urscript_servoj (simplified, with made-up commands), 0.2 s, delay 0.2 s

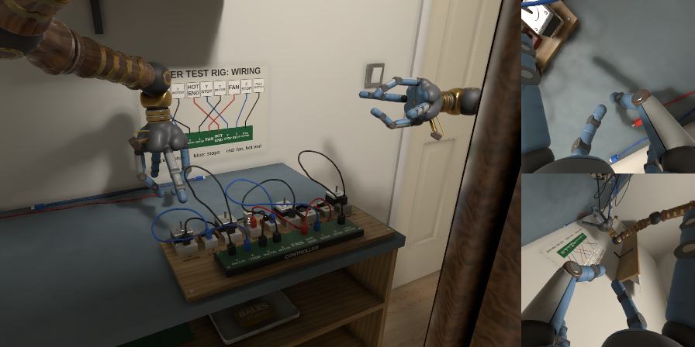R joints 97 49 -93 89 139 -77 -93, 581 -387 253, 33 94 0, 0 0 100, 24, tips 0 -21 179, 146 0 158, 0 22 179, -146 0 157. L joints 34 73 -104 77 82 -79 -44, 717 185 50, -14 0 -99, -1 100 0, 16, tips 0 18 179, 146 0 158, 0 -18 179, -143 0 161. Torso joints 484. Base. Camera -176 386 451, 82 -44 -37, -47 -88 1
right: servoj([1.6971, 0.8508, -1.6197, 1.5582, 2.4288, -1.3377, -1.6174])
right: rq_move(224)
right: set_thumb([0.000, -0.021, 0.179])
right: set_index([0.146, 0.000, 0.158])
right: set_middle([0.000, 0.022, 0.179])
right: set_ring([-0.146, 0.000, 0.157])
left: servoj([0.5941, 1.2786, -1.8135, 1.3451, 1.4275, -1.3716, -0.7633])
left: rq_move(235)
left: set_thumb([0.000, 0.018, 0.179])
left: set_index([0.146, 0.000, 0.158])
left: set_middle([0.000, -0.018, 0.179])
left: set_ring([-0.143, 0.000, 0.161])
set_torso([0.484])
set_base([0.000, 0.000, 0.0000])

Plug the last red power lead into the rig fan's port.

right: servoj([1.6990, 0.8509, -1.6204, 1.5616, 2.4283, -1.3367, -1.6162])
right: set_middle([0.000, 0.022, 0.178])
right: set_ring([-0.147, 0.000, 0.156])
left: servoj([0.6473, 1.2002, -1.6956, 1.4150, 1.2286, -1.4022, -0.3079])
left: set_thumb([0.000, 0.017, 0.179])
left: set_ring([-0.146, 0.000, 0.158])
set_base([0.000, 0.000, 0.0003])
